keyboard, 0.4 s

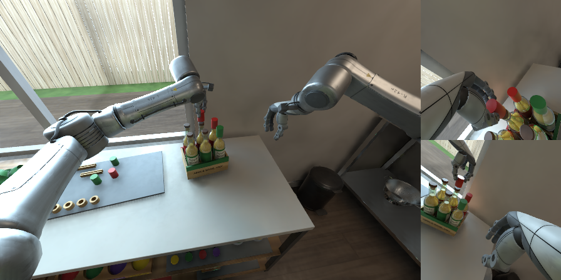R 226 355 460, -1 100 0, -17 0 99, 35, tips 14 25 134, 26 76 136, 7 77 135, -11 44 71. L -44 371 629, 0 100 0, -20 0 -98, 26, tips 15 -29 134, 26 -71 135, 6 -70 135, -11 -46 60. Base. Camera 1487, 0 65 76, 100 0 0

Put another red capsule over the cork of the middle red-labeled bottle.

L> f20 s1 x14
